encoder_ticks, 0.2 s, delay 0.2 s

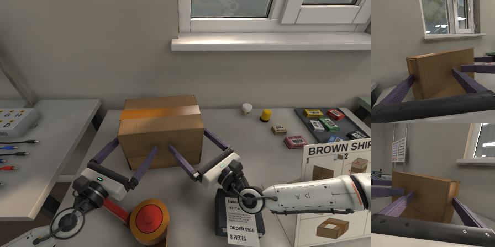R joints 64 37 -114 103 -64 -51 -48, 542 -10 140, 79 62 0, 62 -79 0, 127. L joints 4 50 -45 113 -79 -26 -61, 519 160 140, 91 -41 0, -41 -91 0, 125. Torso joints 381. Base. Head 0 43. Camera 153 0 575, 73 0 -68, 0 -100 0
2778,2469,747,3216,1323,1473,1504,127,2094,2622,1533,3336,1147,1754,1350,125,381,0,0,2048,2047,2536

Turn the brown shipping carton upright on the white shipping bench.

2824,2495,768,3326,1495,1480,1393,125,2178,2696,1492,3418,1433,1769,1181,123,381,0,0,2048,2047,2536
